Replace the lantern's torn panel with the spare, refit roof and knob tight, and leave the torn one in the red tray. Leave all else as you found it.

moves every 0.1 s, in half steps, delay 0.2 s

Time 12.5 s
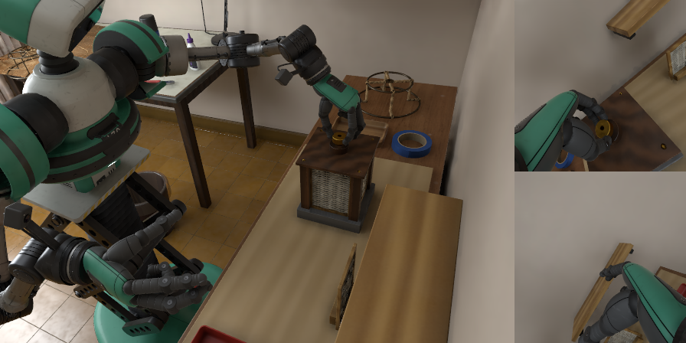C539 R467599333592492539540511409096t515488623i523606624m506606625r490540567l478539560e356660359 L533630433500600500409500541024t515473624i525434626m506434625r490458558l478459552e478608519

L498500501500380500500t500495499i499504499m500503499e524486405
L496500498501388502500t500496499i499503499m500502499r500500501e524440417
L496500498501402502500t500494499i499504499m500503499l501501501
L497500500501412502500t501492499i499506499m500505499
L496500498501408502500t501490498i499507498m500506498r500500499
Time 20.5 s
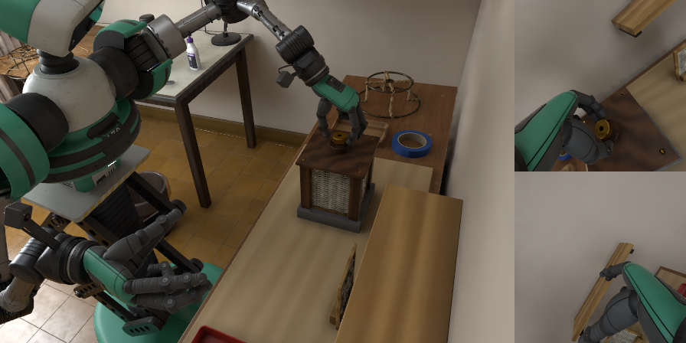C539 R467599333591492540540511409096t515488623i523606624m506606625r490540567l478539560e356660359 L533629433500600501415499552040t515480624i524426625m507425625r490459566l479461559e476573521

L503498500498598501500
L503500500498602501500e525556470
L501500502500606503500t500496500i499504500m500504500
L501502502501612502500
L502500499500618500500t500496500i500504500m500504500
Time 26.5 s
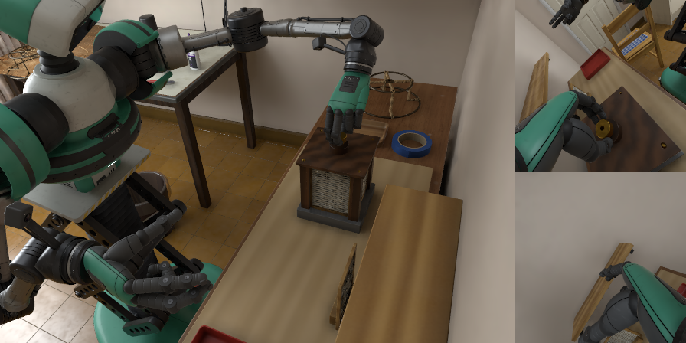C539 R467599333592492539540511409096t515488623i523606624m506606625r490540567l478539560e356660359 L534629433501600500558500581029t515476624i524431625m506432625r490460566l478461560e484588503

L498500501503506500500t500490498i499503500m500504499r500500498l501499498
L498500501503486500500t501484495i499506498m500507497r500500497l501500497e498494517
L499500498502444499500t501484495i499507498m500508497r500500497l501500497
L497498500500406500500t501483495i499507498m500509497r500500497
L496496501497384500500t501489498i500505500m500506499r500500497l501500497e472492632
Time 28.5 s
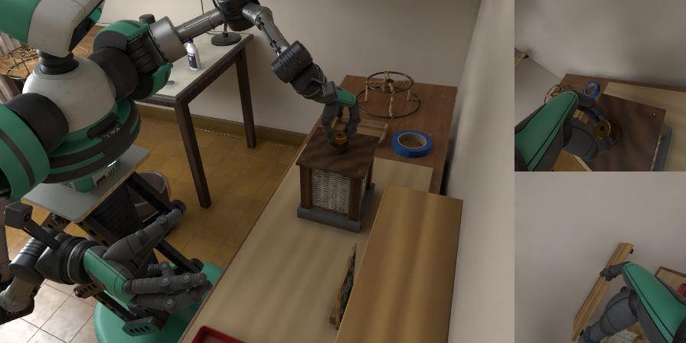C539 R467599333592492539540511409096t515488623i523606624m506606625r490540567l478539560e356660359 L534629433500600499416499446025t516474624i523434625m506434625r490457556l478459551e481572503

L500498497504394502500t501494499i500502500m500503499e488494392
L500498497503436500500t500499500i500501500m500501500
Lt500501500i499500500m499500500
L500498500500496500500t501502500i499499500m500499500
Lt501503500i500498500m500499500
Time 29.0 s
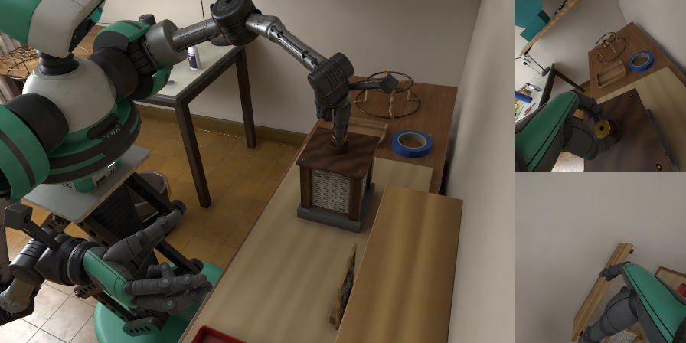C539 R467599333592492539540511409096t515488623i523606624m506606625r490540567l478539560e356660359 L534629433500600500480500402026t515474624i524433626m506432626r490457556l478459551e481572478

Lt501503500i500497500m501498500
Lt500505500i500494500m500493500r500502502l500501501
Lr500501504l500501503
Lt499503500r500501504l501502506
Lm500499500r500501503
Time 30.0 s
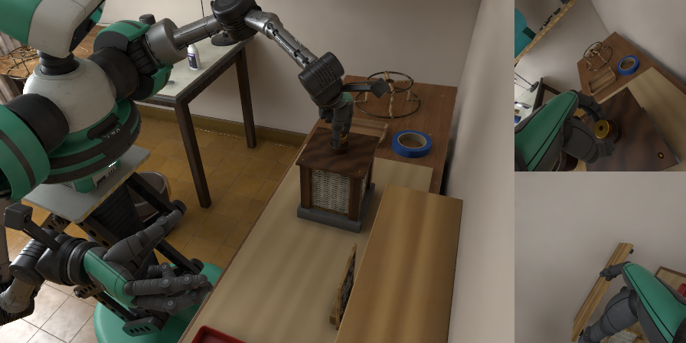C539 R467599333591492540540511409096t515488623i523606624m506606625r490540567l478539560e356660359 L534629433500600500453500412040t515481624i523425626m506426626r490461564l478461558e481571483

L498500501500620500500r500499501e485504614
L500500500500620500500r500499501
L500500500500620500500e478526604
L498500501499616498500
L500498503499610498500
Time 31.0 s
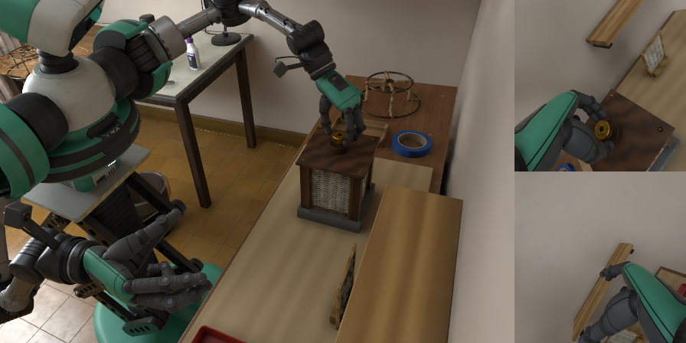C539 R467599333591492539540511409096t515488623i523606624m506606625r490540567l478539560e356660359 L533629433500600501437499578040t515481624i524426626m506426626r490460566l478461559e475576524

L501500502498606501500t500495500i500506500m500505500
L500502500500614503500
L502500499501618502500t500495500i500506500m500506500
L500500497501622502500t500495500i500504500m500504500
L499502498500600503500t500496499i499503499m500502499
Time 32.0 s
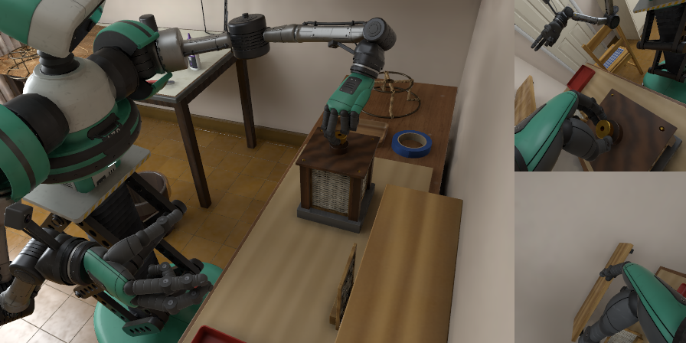C539 R467599333592492539540511409096t515488623i523606624m506606625r490540567l478539560e356660359 L534629433500600499572500569024t516473624i524434625m506434625r490460563l479461558e486588493

L497498500500402500500m500507498r500500497l500500498e478498630
L497498502497384500500r500500497l500500498
L497498500497382500500e461486615
L499498498497386500500t503485496i499507498r500499497l500499498
L499498498498392501500t504486497m499507498l500499498
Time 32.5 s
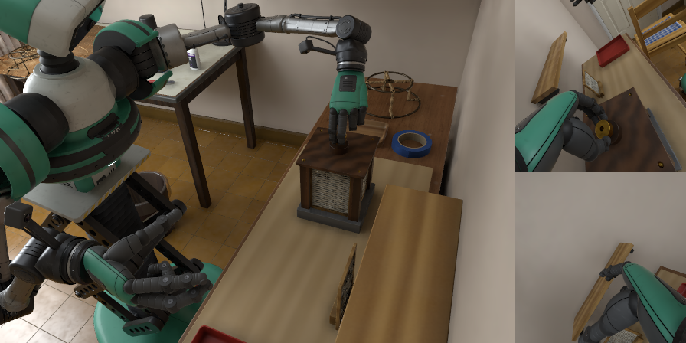C539 R467599333591492540540511409096t515488623i523606624m506606625r490540567l478539560e356660359 L534629434500600501515499599024t513473624i524434625m506433625r491460559l479461554e482587512

L499498498498396501500t504487497i499506499e477472539
L500498500499398498500t504488497i499505499m500506498r499499499l500499499
L502498499499396498500t504489497m500505498l500499499
L502498499500392500500t503491498i499504499m500504499r499499499
L502498499500388500500t503492499r500498499l500499499e516464449
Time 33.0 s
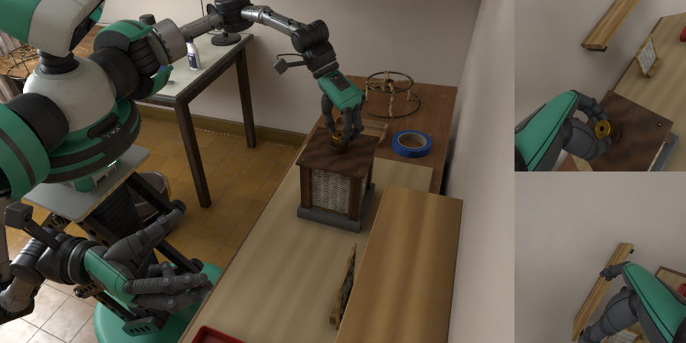C539 R467599333591492540540511409096t515488623i523606624m506606625r490540567l478539560e356660359 L534629433500600500431500572024t514473624i524434625m506434625r490459557l478459552e476581525

L502498499502384499500
L502498499502380499500
L502498499500378500500t502493498i499504499m500503499e525474393
L502498499501378502500t502495498i499503499m500502499r500500501l501500501
L502498499501378502500t502496499i499502499r500501502l501501501
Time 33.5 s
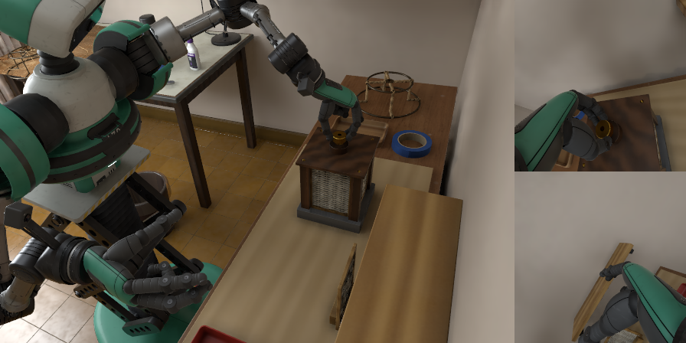C539 R467599333592492539540511409096t515488623i523606624m506606625r490540567l478539560e356660359 L534629433500600499401500483025t515474624i524434625m506434625r490457556l478458551e479574513

L502500499502378503500t502494499r500501502l501501502e509498376
L499500498502378503500t502489498i499504499m500504499e493484375
L499498498504398502500t501494499i500503500m500502500e486484392
L499498498503440500500t500500499i500501500m500501500r500500499l500499499
L500498500t500502500i500499500m500499500
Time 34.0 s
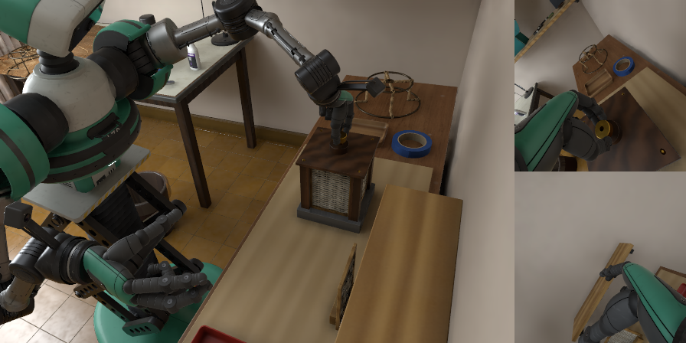C539 R467599333592492539540511409096t515488623i523606624m506606625r490540567l478539560e356660359 L534629433500600499465499406025t515473624i524433625m506433625r490458558l479459553e482571485

Lt500503500
L500498500500500500500t500503501i500498500m500498500
Lt500503500i500497500m500497500
Lt500504500i500495500m500495500r500500502l500501501
Li500495500m500496500r500501504l501502505
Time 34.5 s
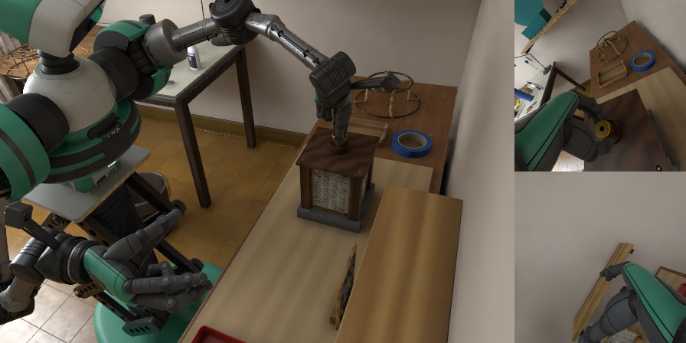C539 R467599333592492539540511409096t515488623i523606624m506606625r490540567l478539560e356660359 L534628433500600500481500402031t514477624i524431625m506431625r490458557l478458552e481571477

L498500501m500497500r500501503l500501503
L498500501500518500500t501501500r500503504l501502503
L500498500500560500500r500502504l500502503
L501498502502598499500e496468585
L498498501500616497500l500500502
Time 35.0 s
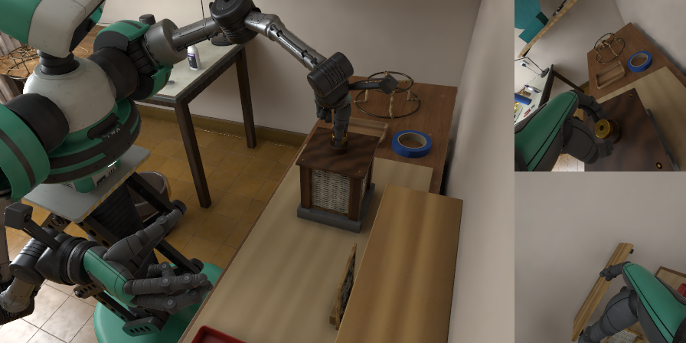C539 R467599333592492539540511409096t515488623i523606624m506606625r490540567l478539560e356660359 L534629433500600500473500404039t515480624i524426625m506426625r490460562l479461556e481571478

L497498502500620497500r500500502
L498498501500620500500l500499501e485498614
L500498500500620500500r500499501
L500498500500620500500
L498500501500618500500e479534593
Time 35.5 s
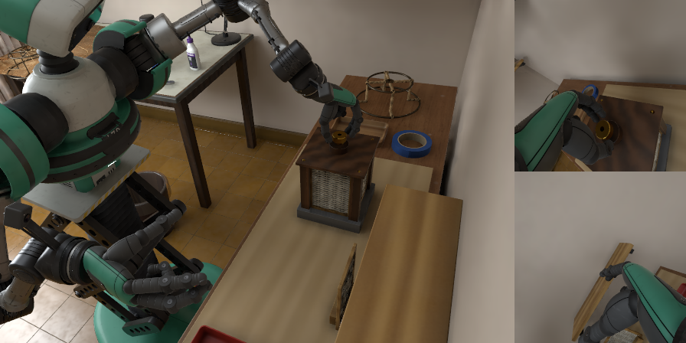C539 R467599333591492540540511409096t515488623i523606624m506606625r490540567l478539560e356660359 L534629433500600501404500471039t515480624i524426625m506426625r490461566l478461559e479566503

L500500503499612498500
L501500502499606498500
L501498502500602500500
L500498500498598501500
L502498499498598501500
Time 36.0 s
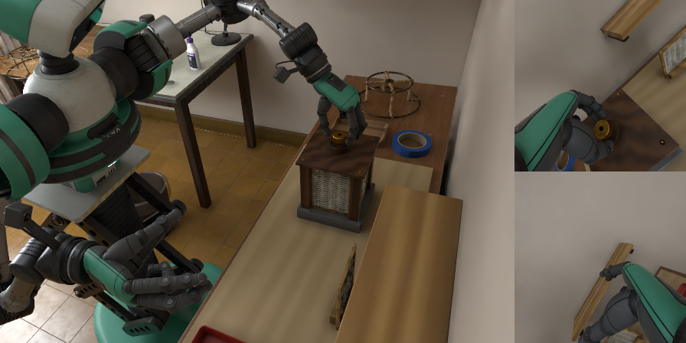C539 R467599333591492539540511409096t515488623i523606624m506606625r490540567l478539560e356660359 L533629433500600501423500563039t515480624i524426625m506426625r490460566l478461559e475574523

L503500500498600501500e523554474
L501500502498606501500t500497500i500504500m500504500
L501502502500612503500t500496500i500505500m500505500
L503500500498618501500t500496500i500505500
L502500499498620501500t500497500i500505500m500505500e535506367
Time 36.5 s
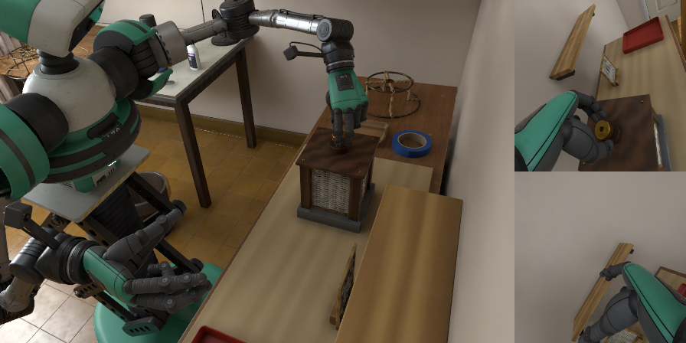C539 R467599333592492539540511409096t515488623i523606624m506606625r490540567l478539560e356660359 L534629434501600501499499600036t515479624i524428625m506428625r490460566l478461559e479585520

L499500498500608503500t500497500
L496498498501568502500t500497500i500501500m501500500
Li499502499m500501499
L500500503503506500500t500491498i499505498m500504498r500500498l501500499
L500500503503490500500t501484496i499508498m500507498r500500497l501500497
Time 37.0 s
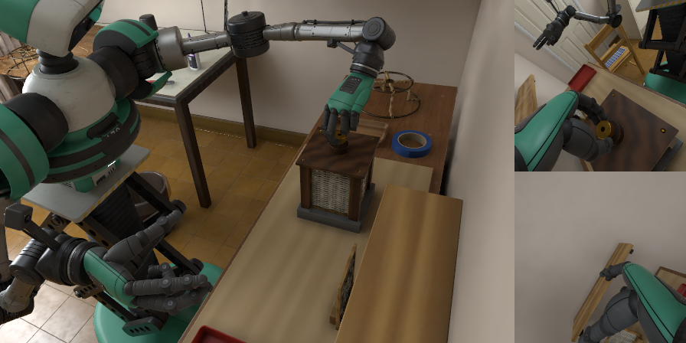C539 R467599333592492539540511409096t515488623i523606624m506606625r490540567l478539560e356660360 L534629433500600499572500570028t516476624i524433626m506432625r490460566l478461559e485587493

L500500500502448499500t502484495i499508498m500508497
L500498500500408500500t502483495i499509498m500508497r500500497l501500497e483498623
L498498501497386500500r500500497
L497498500498382501500t501484496m500508498l500500498
L497498500497384500500r500500497l500500498e462480594
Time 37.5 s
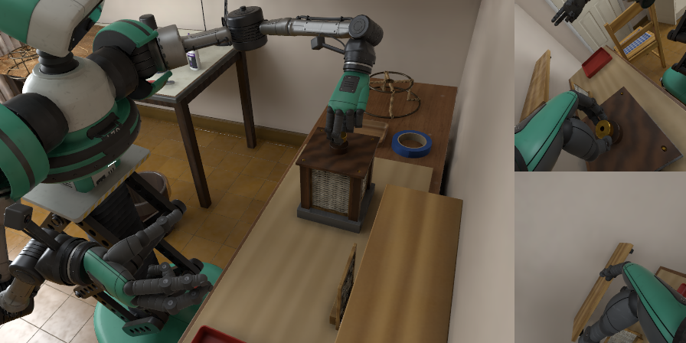C539 R467599333591492540540511409096t515488623i523606624m506606625r490540567l478539560e356660360 L534629433500600501538499592024t515473624i524435625m506434624r491460562l479461556e484587504

L499498498497390500500
L500498500497394500500t503485496i499507498r499499497l500499498
L500500500498398501500t503487497m499507498
L500500500500396500500t504489498i499506499m499506498e493464498
L500500500500394500500t503490498i499505499r500499499l500499499
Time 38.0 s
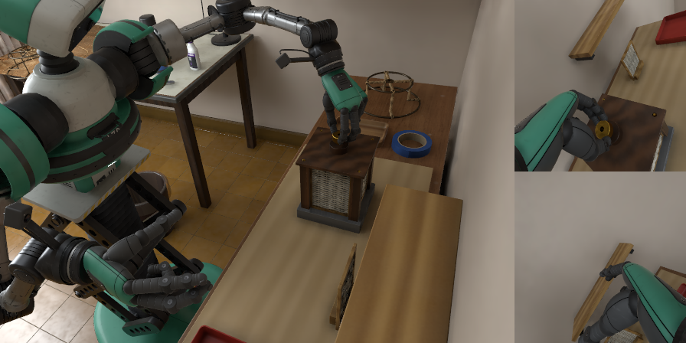C539 R467599333591492540540511409096t515488623i523606624m506606625r490540567l478539560e356660359 L534629433500600500447500585024t514473624i524435625m507434625r490460558l479460553e476583524

L502498499500388500500t503492498i499505499m500505498
L502500499500384500500t502493499i499504499m500504499r500498499l500499499
L502498499502380499500t502494499e524466412
L502498499502378499500
L500498500503378500500t502494499e520478387
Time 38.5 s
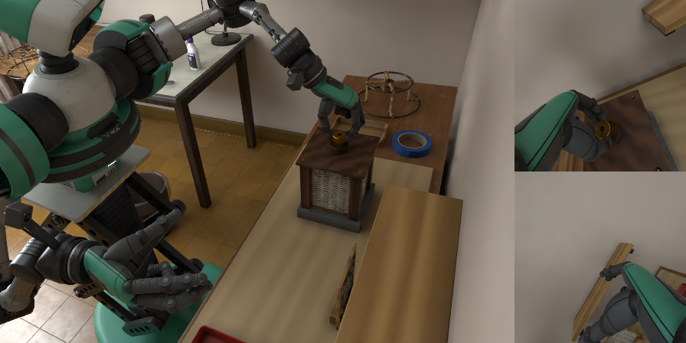C539 R467599333592492539540511409096t515488623i523606624m506606625r490540567l478539560e356660360 L534629433499600499400499507025t515474624i524434625m506434625r490458556l478458551e478575518

L500500500501378502500i499503499m500503499
L500500500501378502500t502495499r500500501l501500501e510498380
L499502498502378503500l501501501e499496376
L499500498502392503500t501497499i500502499m500502499l500500501e492496387
L499498498503432500500t500499500i500501500m500501500r500500499l500500499
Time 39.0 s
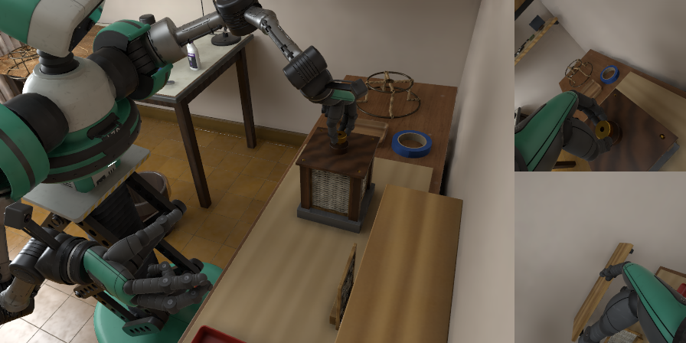C539 R467599333592492539540511409096t515488623i523606624m506606625r490540567l478539560e356660360 L534628434500600499443499418025t515475624i524434625m506434625r490457557l478458551e482571492

Lt500501500i500499500m500499500
L499498498500494500500t500502500i500499500m500499500l500500499
Lt500502500i500498500m500498500
Lt500503500i500497500m500498500
L500500500t500505500i500493500m500494500r500501502l500500501
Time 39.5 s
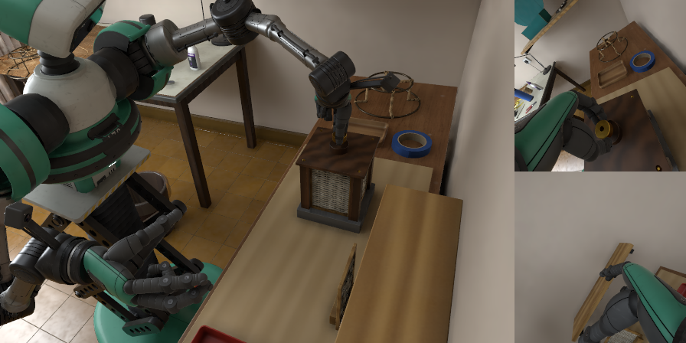C539 R467599333592492539540511409096t515488623i523606624m506606625r490540567l478539560e356660359 L534628433500600500481500402029t515476624i524432625m506432625r490458556l478458551e481571478

Lr500503503l500501503
Lr500501506l501503504
Li500499500r500501504l501502505
L500498503r500500503l501500503
Lr500500502l500500503
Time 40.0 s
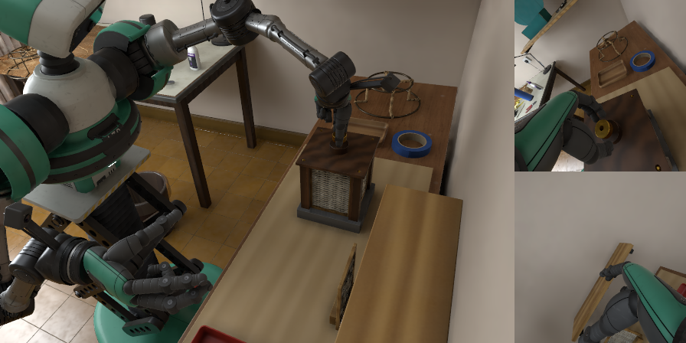C539 R467599333592492539540511409096t515488623i523606624m506606625r490540567l478539560e356660359 L534628433500600500481500402040t515481624i524425625m506426625r490460561l478461554e481571478

Lr500500502
L500500500r500500502l500500502
Lr500500502
L500500500500502500500r500500502l501500501
L500500500500532500500
L501500502502574499500e497472564
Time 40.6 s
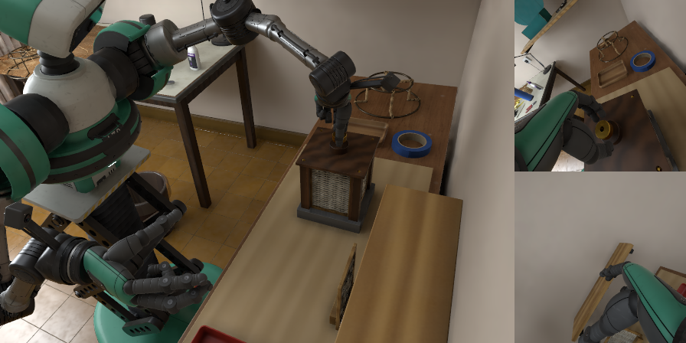C539 R467599333592492539540511409096t515488623i523606624m506606625r490540567l478539560e356660359 L534628434500600500481500402041t515481624i524425625m506425625r490460565l478461559e481571478

L498498501502602499500
L497496502502612499500e491474599
L498498501500612500500
L500500500500612500500e484500609
L500500500500612500500
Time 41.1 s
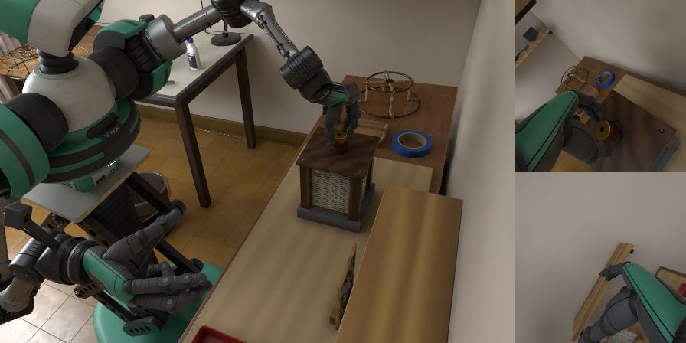C539 R467599333591492540540511409096t515488623i523606624m506606625r490540567l478539560e356660360 L534628434500600501421500438041t515481624i524425625m506425625r490460566l479461559e480566493

L498500501500614500500
L500498503500614500500e478530591
L500498503499612498500
L500498500499608498500
L501502502498600501500
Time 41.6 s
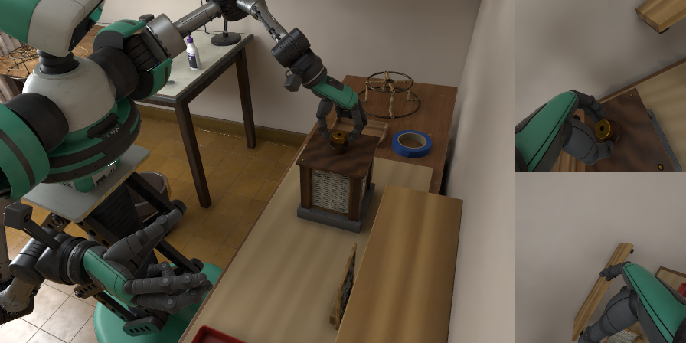C539 R467599333591492540540511409096t515488623i523606624m506606625r490540567l478539560e356660359 L534629434500600501405499531041t515481624i524425625m506425625r490460566l479461559e476570517

L501500502498596501500t500496500i500504500m500505500
L501500502498596501500t500495500i500505500
L500498500498600501500i500505500m500505500
L500500500498604501500t500496500i500505500m500504500
L502500499498604501500t500496500
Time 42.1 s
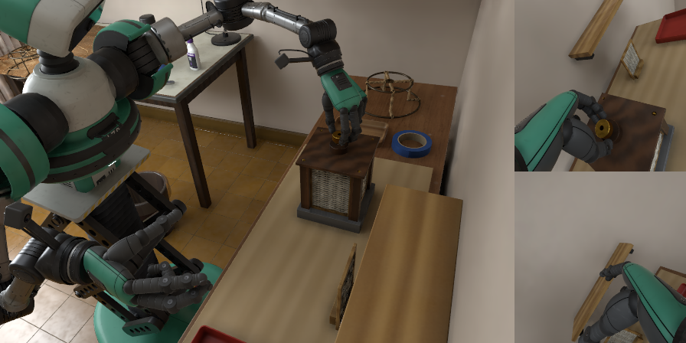C539 R467599333592492539540511409096t515488623i523606624m506606625r490540567l478539560e356660359 L534629434501600501462499593033t515477624i524429625m506430625r490460566l479461559e476579524

L500500500498572501500t501500500i499500500m500501500
L500500500500532500500t501496499i499502499m500503499r500500499
L498498501500508500500t501488497i499505499m500505498r500500497l500500498
L498498501500494500500t501483496i499508498m500508497
L500500500500456500500t501485496r500500497l501500497
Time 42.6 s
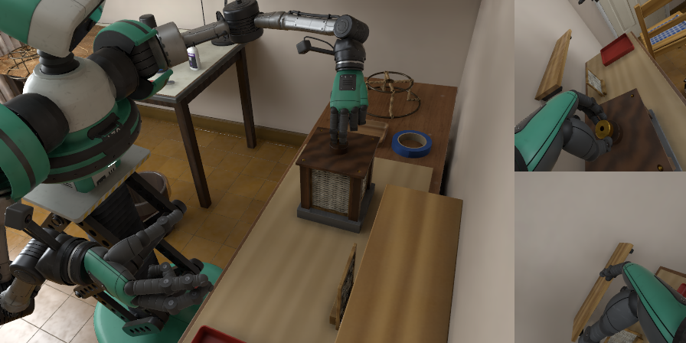C539 R467599333592492539540511409096t515488623i523606624m506606625r490540567l478539560e356660359 L534629434501600500520500598027t516474624i523432625m506433625r490460565l479461559e481585514

L500498500501416502500t501484496i499509498m500510497r500500497
Re500500500 L498498501500398500500r500500497l501500498e469472560
L500498500499398498500r500500497l500500498
L500500500499400498500t502485496i499508498m500509497r500500497l500500498
L501500502497400500500t502488497i499507499m500507498l500500498
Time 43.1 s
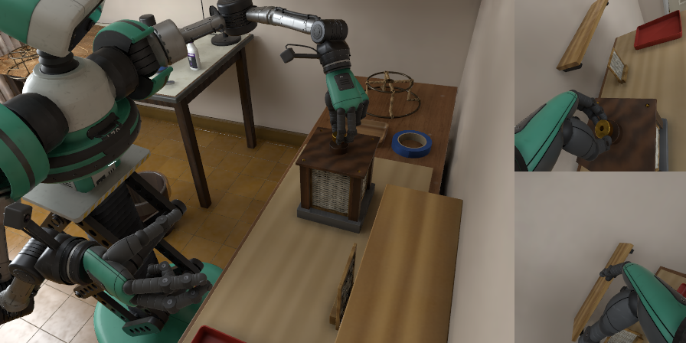C539 R467599333591492539540511409096t515488623i523606624m506606625r490540567l478539560e356660360 L534629434500600501467499594024t515473624i524434625m506433625r491460561l480461555e478583522

L503498500498398501500t501490498i499505499m500505498r499499498l500499498e497464487
L502498499498392501500t501492498i499505499
L502498499500386500500t500494499i499504499m500504499l500499499
L503498500500384500500t500495499i499503499m500503499r500498499l500499499e520464423
L503498500500384500500t500495499r500498500l500499500
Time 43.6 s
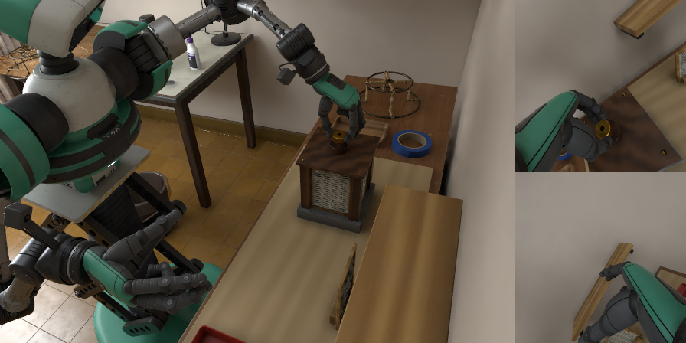C539 R467599333592492539540511409096t515488623i523606624m506606625r490540567l478539560e356660359 L534629434499600500406500534025t516473624i524433626m506434625r490460557l479460552e476574522

L503498500500386500500t501495499i500502499m500502499e521478397
L500500500500386500500r500500501e514482392
L500500500500386503500t501491498m500502499e509488386
L500500500500386503500t502488497i499503499m500503499
L500500500500386503500t502486497i499504499m500504499r500499499l500500499
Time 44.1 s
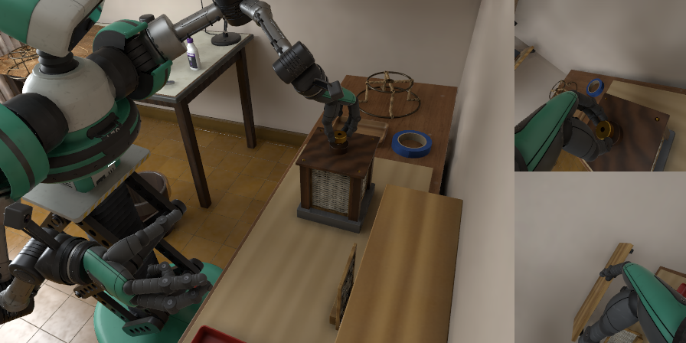C539 R467599333592492539540511409096t515488623i523606624m506606625r490540567l478539560e356660360 L534628434501600499420500440026t515475625i524434625m506434625r490458558l478459552e480568500

L500500500500404503500t502493499i500502500m500502500
L500500500500444503500t501500500i501500500m500501500r500501500l500500501
Lt500502500i500499500m500499500r500501501l500500501
Lt501502500i500498500
Lt501502500i500497500m500498500
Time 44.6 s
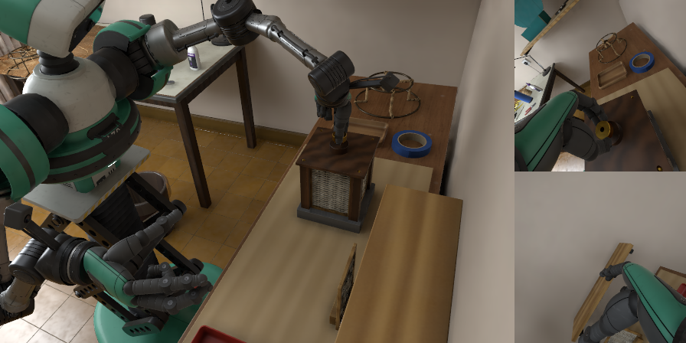C539 R467599333592492539540511409096t515488623i523606624m506606625r490540567l478539560e356660359 L535628434501600500480500402027t514476625i524434625m506434625r490458557l478459552e481572479

Lt501503500i500497500m500497500
Lt500504500i500495500m500493500r500500502l501501502
L499500498500498500500t500503500i500495500r500500504l501502503
Ll500501502
L500500500500520500500r500500503l500500502e498488514
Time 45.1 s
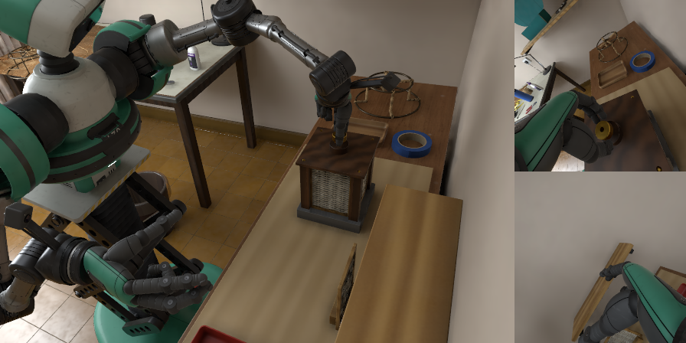C539 R467599333592492539540511409096t515488623i523606624m506606625r490540567l478539560e356660359 L535628434500600500480500402037t515480624i524429625m506428625r490458559l478459554e481572478

L501502502500564500500l500500502
L500502503502600499500r500500502e497470587
L497500502502614499500r500500502l500500502
L498498501500616500500e488482607
L500500500500616500500r500501501l501500502
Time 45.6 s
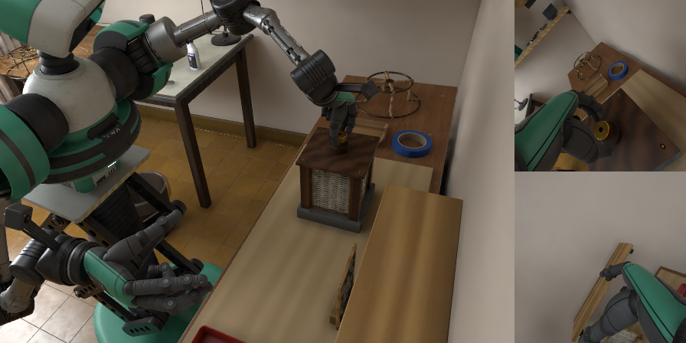C539 R467599333591492540540511409096t515488623i523606624m506606625r490540567l478539560e356660359 L535629434500600501438501421040t515481624i524426625m506426625r490459563l478460557e481569487

L500500500499616498500r500501501
L498500501499616498500r500501501e479524606
L498498501500616500500t500494500i499504500m500505500l500501501
L498498501500614500500r500500501
L498500501500610500500t500495500i500504500m500505500
